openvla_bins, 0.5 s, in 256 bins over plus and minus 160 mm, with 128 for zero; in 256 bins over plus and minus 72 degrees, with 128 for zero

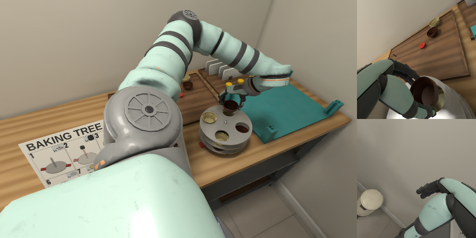R 580 460 -118, 3 65 76, 92 -31 23, 81, tips 13 -10 103, 18 89 104, 3 90 105. L 208 -58 661, 3 66 75, 83 40 -38, 52, tips 13 -7 105, 18 -71 105, 3 -71 105. Base. Head 67 48. Camera 611, -3 -66 -75

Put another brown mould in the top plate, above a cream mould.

128 128 128 128 128 128 255 128 128 128 128 128 128 128 128 128 128 141 143 127 128 128 118 128 130 128 128 126 128 128 127 128 128 128 128 128 128
